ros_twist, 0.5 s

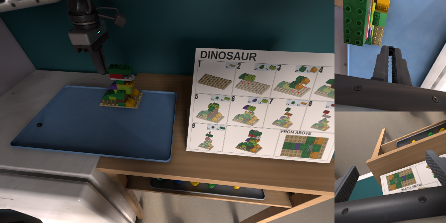R 267 -302 233, 0 0 -100, 0 100 0, 110. L 478 327 186, -1 0 -100, -99 -15 1, 8. Base. Head 15 46. Camera 118 21 434, 67 18 -72, 26 -97 0

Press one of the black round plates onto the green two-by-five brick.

right_twist: {linear: {x: 0.000, y: 0.000, z: 0.000}, angular: {x: 0.00, y: 0.00, z: 0.00}}
right_gripper: {position: 0.110}
left_twist: {linear: {x: 0.106, y: -0.037, z: -0.002}, angular: {x: 0.00, y: 0.00, z: 0.00}}
left_gripper: {position: 0.000}
cmd_vel: {linear: {x: 0.000, y: 0.000}, angular: {z: 0.000}}
head: {pan: 0.00, tilt: 0.00}
